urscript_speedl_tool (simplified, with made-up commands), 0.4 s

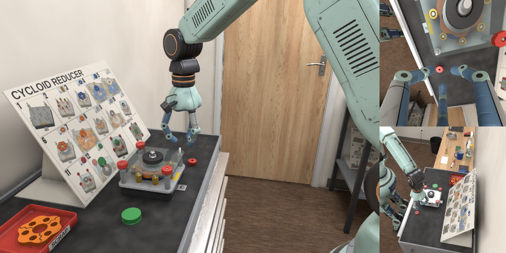R -15 328 729, 1 100 -1, -55 1 83, 38, tips 0 -27 147, 23 13 146, -24 14 146. Base. Camera 1380, 0 37 93, 100 0 0

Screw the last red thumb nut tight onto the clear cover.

speedl(in_tool([-0.063, 0.005, 0.106, 0.00, 0.00, -1.06]), a=5)
rq_move(186)
set_thumb([0.000, 0.000, 0.000])
set_index([0.000, 0.000, 0.000])
set_middle([0.000, 0.000, 0.000])
set_base([0.000, 0.000, 0.000])
